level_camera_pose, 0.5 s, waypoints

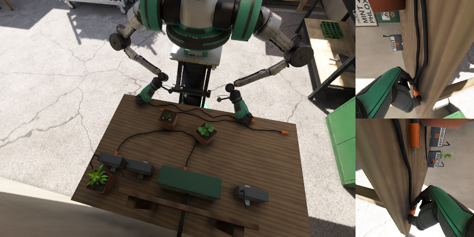R -272 826 615, -78 60 18, -22 0 -97, 14, tips 15 27 124, 15 67 125, 7 44 74, -10 40 66, -21 39 60. L 383 826 458, 78 60 -19, 24 1 97, 11, tips 15 -28 123, 15 -64 125, 6 -44 73, -10 -40 65, -21 -39 59. Base. Camera 837, -3 86 50, 100 3 0
R432706404422560518478500403014t500500500i500500500m500500500r500500500l500500500 L596707365578560481524501597011t500500500i500500500m500500500r500500500l500500500 B500500500

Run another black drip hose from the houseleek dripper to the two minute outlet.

R432706404423561519476500403007t500504500i500495500m500500499r500500501 L596707364577560481523501597003t500494499i500506499m500500494r500500494l500500495
